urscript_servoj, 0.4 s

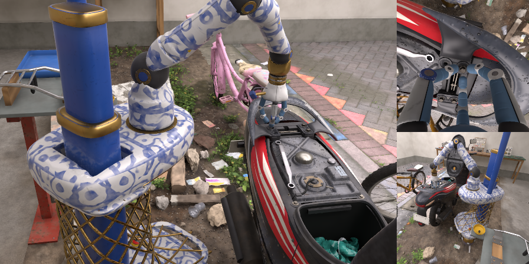R joints 66 44 47 111 -44 46 -27, 436 -219 64, 0 0 -100, 84 54 0, 20, tips 0 -18 147, 16 9 146, -16 9 146. Torso joints 477. Base. Camera -696 -799 705, 68 55 -49, 64 -77 3
servoj([1.1587, 0.7626, 0.8147, 1.9325, -0.7735, 0.7949, -0.4764])
rq_move(219)
set_thumb([0.000, -0.018, 0.147])
set_index([0.016, 0.009, 0.146])
set_middle([-0.016, 0.009, 0.146])
set_torso([0.477])
set_base([0.000, 0.000, 0.0000])

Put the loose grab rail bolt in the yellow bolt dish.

servoj([0.9991, 0.6753, 0.5954, 1.9289, -0.5582, 0.7101, 0.3236])
set_middle([-0.015, 0.009, 0.146])
set_base([0.000, 0.000, 0.0003])
